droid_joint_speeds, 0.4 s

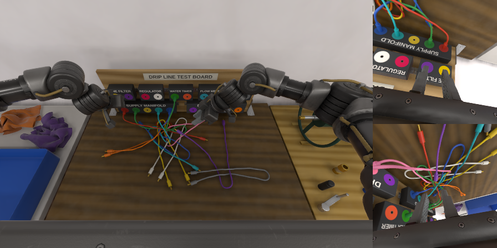R joints 72 28 -84 96 -55 -7 72, 542 -41 176, 11 56 -82, -98 20 0, 28. L joints 80 47 -91 114 -67 -46 151, 597 294 216, 64 4 -77, -6 100 0, 28. Torso joints 858. Base. Head 0 54. Camera 123 0 723, 58 0 -81, 0 -100 0

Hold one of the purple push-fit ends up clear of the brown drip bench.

[-0.36, -0.03, 0.08, 0.24, 0.44, -0.70, 0.31, 0.75, 0.00, 0.00, 0.00, 0.00, 0.00, 0.00, -0.01, 0.75, 0.000, 0.000, 0.000, 0.000, 0.00, 0.00]
